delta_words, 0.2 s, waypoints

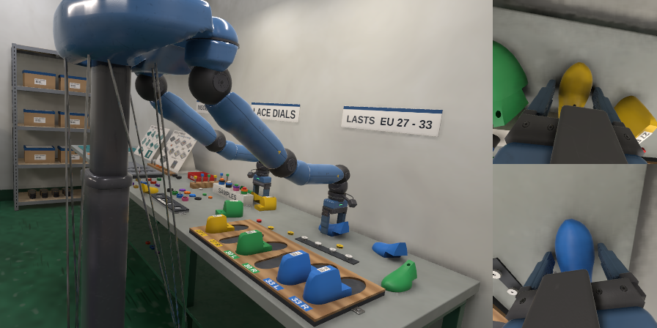R 380 418 1255, 0 100 0, 80 0 60, 85. L 109 419 1639, 0 100 0, 55 0 -83, 73. Base. Camera 436, 1 15 99, 100 -9 0

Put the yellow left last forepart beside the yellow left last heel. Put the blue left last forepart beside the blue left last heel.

R right 0 close 40 L right 0 close 40 B500500500
